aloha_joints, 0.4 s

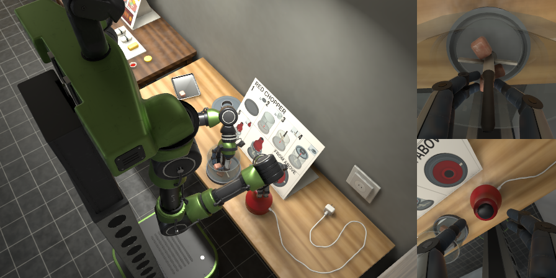R joints 16 -13 128 39 -101 117, 385 -237 968, 0 0 -100, -50 -87 0, 71, tips 0 -45 146, 12 44 147, -12 44 147. L joints -29 3 92 44 -96 120, 343 -26 857, -34 7 -94, -18 -98 0, 22, tips 0 21 145, 12 -19 146, -12 -18 146. Torso joints 709. Base. Camera -108 -711 2217, 30 49 -82, 83 -56 -4
[-0.501, 0.046, 1.601, 0.768, -1.676, 2.090, 0.17, 0.000, 0.021, 0.145, 0.012, -0.019, 0.146, -0.012, -0.018, 0.146, 0.278, -0.222, 2.242, 0.687, -1.762, 2.044, 0.57, 0.000, -0.045, 0.146, 0.012, 0.044, 0.147, -0.012, 0.044, 0.147, 0.709, 0.000, 0.000, 0.000]

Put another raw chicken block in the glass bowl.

[-0.502, 0.044, 1.661, 0.772, -1.715, 2.130, 0.23, 0.000, 0.024, 0.145, 0.012, -0.022, 0.146, -0.012, -0.022, 0.146, 0.278, -0.222, 2.241, 0.687, -1.762, 2.044, 0.57, 0.000, -0.045, 0.146, 0.012, 0.044, 0.146, -0.012, 0.044, 0.146, 0.709, 0.000, 0.000, 0.000]
